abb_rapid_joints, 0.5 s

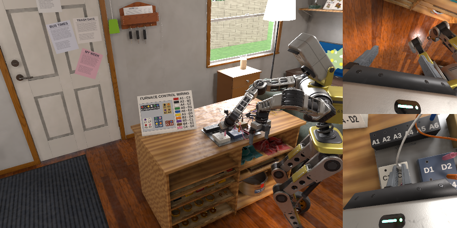R joints 84 -6 -120 56 -111 79 -59, 565 -55 56, 37 -44 -82, -77 -64 0, 11. L joints -49 137 40 130 -79 58 -154, 331 190 170, 0 0 -100, -72 -70 0, 110. Torso joints 360. Base. Camera 426 1515 990, 28 -85 -45, -96 -28 -5
T_ROB_R: MoveAbsJ [84.2,-5.6,-119.5,55.8,-111.4,78.8,-58.6], vmax, fine, tool0;
T_ROB_R: g_MoveTo 10.6;
T_ROB_L: MoveAbsJ [-49.4,137.2,39.8,130.3,-78.6,57.6,-154.4], vmax, fine, tool0;
T_ROB_L: g_MoveTo 110.0;
Set_torso [359.9];
Set_base [0.0,0.0,0.0];

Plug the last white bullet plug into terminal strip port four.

T_ROB_R: g_MoveTo 25.6;
